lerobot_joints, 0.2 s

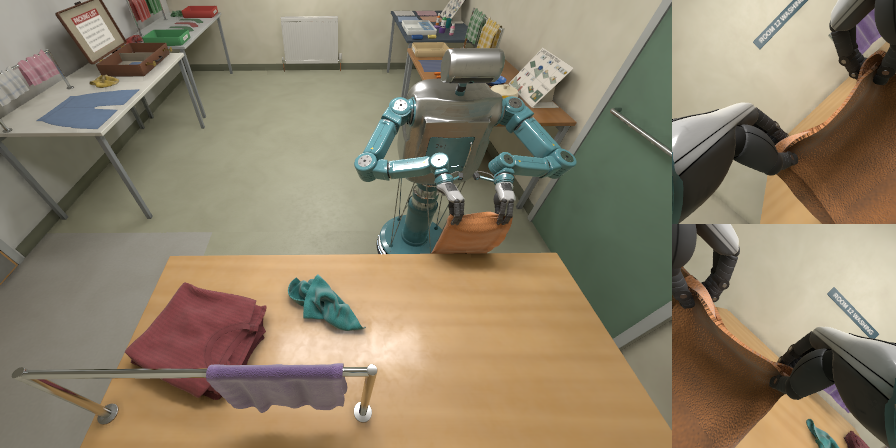R joints 70 34 -67 120 7 -80 69, 581 -93 1012, 52 5 -85, 85 8 53, 3, tips 17 37 124, 22 55 125, 5 55 124. L joints 76 31 -74 117 8 -81 74, 583 69 1012, 52 -6 -85, -85 9 -52, 3, tips 16 -37 124, 21 -54 125, 5 -55 124. Torso joints 276. Base. Camera 1347 -516 1793, -70 0 -72, 1 100 -1
{"right_j1.pos": 69.6, "right_j2.pos": 33.8, "right_j3.pos": -67.2, "right_j4.pos": 119.7, "right_j5.pos": 6.9, "right_j6.pos": -80.5, "right_j7.pos": 68.6, "right_grip.pos": 3, "right_thumb_x.pos": 16.9, "right_thumb_y.pos": 37.1, "right_thumb_z.pos": 123.8, "right_index_x.pos": 21.9, "right_index_y.pos": 54.6, "right_index_z.pos": 124.8, "right_middle_x.pos": 4.7, "right_middle_y.pos": 55.1, "right_middle_z.pos": 123.8, "left_j1.pos": 76.0, "left_j2.pos": 31.0, "left_j3.pos": -74.4, "left_j4.pos": 117.2, "left_j5.pos": 8.4, "left_j6.pos": -81.4, "left_j7.pos": 73.9, "left_grip.pos": 3, "left_thumb_x.pos": 15.9, "left_thumb_y.pos": -36.7, "left_thumb_z.pos": 124.2, "left_index_x.pos": 21.2, "left_index_y.pos": -54.3, "left_index_z.pos": 125.1, "left_middle_x.pos": 4.7, "left_middle_y.pos": -54.9, "left_middle_z.pos": 123.9, "t1.pos": 276.0, "forward.pos": 0.0, "left.pos": 0.0, "turn_left.pos": 0.0}

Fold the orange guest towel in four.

{"right_j1.pos": 68.6, "right_j2.pos": 33.4, "right_j3.pos": -67.8, "right_j4.pos": 116.4, "right_j5.pos": 4.7, "right_j6.pos": -76.6, "right_j7.pos": 68.7, "right_grip.pos": 0, "right_thumb_x.pos": 16.9, "right_thumb_y.pos": 55.6, "right_thumb_z.pos": 116.7, "right_index_x.pos": 20.4, "right_index_y.pos": 44.0, "right_index_z.pos": 120.7, "right_middle_x.pos": 4.8, "right_middle_y.pos": 51.3, "right_middle_z.pos": 122.0, "left_j1.pos": 74.8, "left_j2.pos": 30.6, "left_j3.pos": -75.0, "left_j4.pos": 114.1, "left_j5.pos": 5.8, "left_j6.pos": -78.1, "left_j7.pos": 74.2, "left_grip.pos": 0, "left_thumb_x.pos": 16.8, "left_thumb_y.pos": -55.6, "left_thumb_z.pos": 116.6, "left_index_x.pos": 19.9, "left_index_y.pos": -43.7, "left_index_z.pos": 119.7, "left_middle_x.pos": 4.8, "left_middle_y.pos": -50.5, "left_middle_z.pos": 121.9, "t1.pos": 276.0, "forward.pos": 0.0, "left.pos": -0.3, "turn_left.pos": 0.0}
